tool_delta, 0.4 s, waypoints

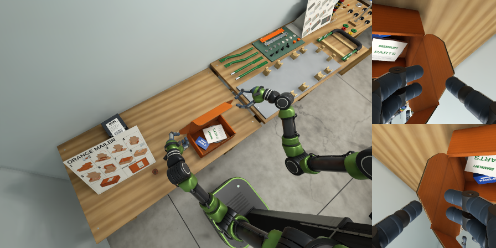R 344 836 525, -73 68 3, 26 33 -91, 26, tips 0 -22 145, 12 20 146, -12 21 147. L 15 838 297, 28 67 69, -74 -31 60, 26, tips 0 22 145, 12 -21 146, -12 -21 147. Base. Camera 1885, 4 91 41, 100 -5 0

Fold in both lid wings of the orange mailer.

R505494498503498499501t500499500i500500500m500500500 L494513510498499498501t500500500i500500500m500500500 B500500500
